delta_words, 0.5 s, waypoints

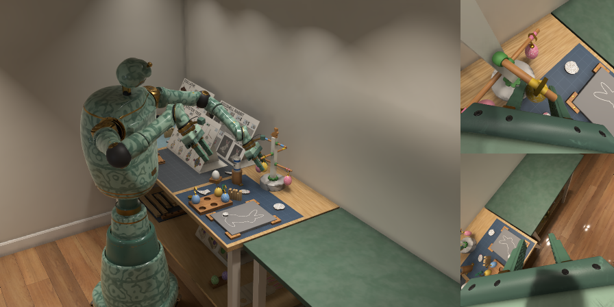R -89 900 1869, 59 80 -15, -25 1 -97, 46. L 175 1224 2415, 56 80 -20, -38 4 -92, 42. Base. Camera 1368, 0 43 90, 100 0 0

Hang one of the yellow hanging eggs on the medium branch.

R right 0 L right 2 down 9 away 1 close 2 B500500500
